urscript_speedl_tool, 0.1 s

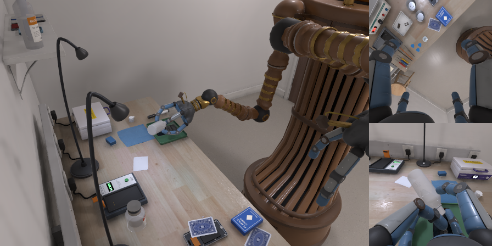R -107 721 1043, -85 33 -42, -15 61 78, 21, tips 0 34 122, 32 0 177, 0 75 179, -30 0 176. L 396 444 423, 0 100 0, -49 0 87, 195, tips 0 110 179, 110 0 179, 0 -110 179, -110 0 179. Camera 1552, 0 56 83, 100 -1 0

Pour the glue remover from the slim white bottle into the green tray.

speedl(in_tool([0.011, -0.004, -0.010, 0.17, 0.17, 0.18]), a=5) # right
rq_move(227) # right
set_thumb([0.000, 0.000, 0.000]) # right
set_index([0.000, 0.000, 0.000]) # right
set_middle([0.000, 0.000, 0.000]) # right
set_ring([0.000, 0.000, 0.000]) # right
speedl(in_tool([0.000, 0.000, 0.000, 0.00, 0.00, 0.00]), a=5) # left
rq_move(0) # left
set_thumb([0.000, 0.000, 0.000]) # left
set_index([0.000, 0.000, 0.000]) # left
set_middle([0.000, 0.000, 0.000]) # left
set_ring([0.000, 0.000, 0.000]) # left
